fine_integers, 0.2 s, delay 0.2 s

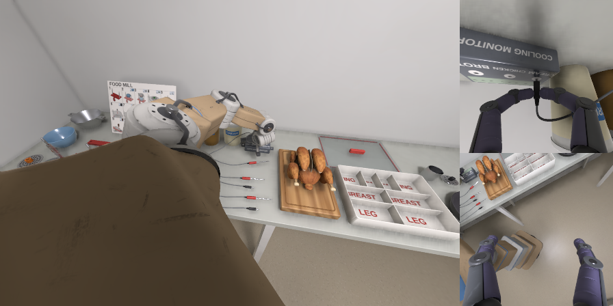R 286 -293 412, 36 38 -85, 48 -86 -18, 126, tips 0 -74 146, 0 74 147. L 420 678 60, 17 73 -67, -98 22 -2, 7, tips 0 13 130, 0 -11 131. Base. Head 67 45. Camera 46 76 645, 27 66 -70, 92 -39 0
28562,-29276,41226,-26865,-6306,-6585,12610,0,-7438,14612,0,7362,14674,41972,67779,5969,-15019,18654,6550,713,0,1259,13040,0,-1114,13111,0,0,0,11716,7795

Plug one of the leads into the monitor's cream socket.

28507,-29233,41249,-26863,-6306,-6590,12610,0,-7436,14613,0,7361,14675,41943,68041,7461,-16365,20699,4894,1591,0,1737,13038,0,-1626,13122,15,-7,-5,11696,7793
